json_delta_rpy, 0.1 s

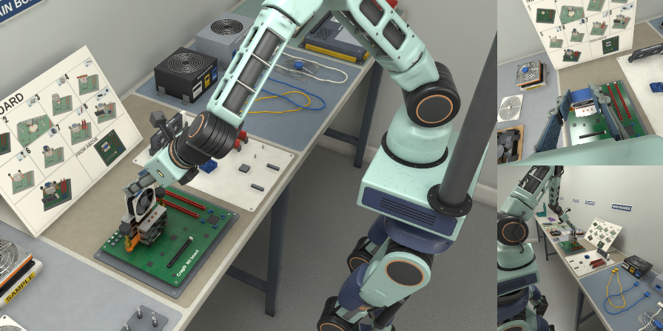R 512 395 199, 67 -2 -74, -2 -100 1, 42. Base. Camera -66 1013 1008, 34 -65 -68, -88 -47 2

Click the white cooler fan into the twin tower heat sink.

{"arm": {"grip": 0.22}}
